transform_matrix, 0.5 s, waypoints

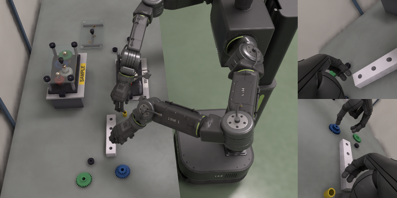R 512 208 72, -1 -1 -100, 51 86 -1, 29, tips 13 19 105, 20 60 105, 6 60 105, -8 34 55, -18 33 50. L 516 372 96, 2 0 -100, -98 -20 -2, 45, tips 12 -10 104, 20 -68 105, 5 -68 106, -8 -34 56, -18 -33 50. Base. Camera 457 1000 1173, -3 -60 -80, -100 5 0
right matrix: -0.863 0.505 -0.009 0.512 0.505 0.863 -0.008 0.208 0.004 -0.011 -1.000 0.072; gripper: 0.029; thumb: 0.013 0.019 0.105; index: 0.020 0.060 0.105; middle: 0.006 0.060 0.105; ring: -0.008 0.034 0.055; little: -0.018 0.033 0.050
left matrix: 0.202 -0.979 0.016 0.516 -0.979 -0.202 0.000 0.372 0.003 -0.016 -1.000 0.096; gripper: 0.045; thumb: 0.012 -0.010 0.104; index: 0.020 -0.068 0.105; middle: 0.005 -0.068 0.106; ring: -0.008 -0.034 0.056; little: -0.018 -0.033 0.050
base: 0.000 0.000 0.000

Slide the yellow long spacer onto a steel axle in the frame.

right matrix: -0.869 0.494 -0.003 0.513 0.494 0.869 -0.004 0.209 0.001 -0.005 -1.000 0.068; middle: 0.006 0.061 0.105
left matrix: 0.339 -0.941 0.003 0.523 -0.941 -0.339 0.004 0.466 -0.002 -0.004 -1.000 0.070; gripper: 0.046; little: -0.017 -0.032 0.050
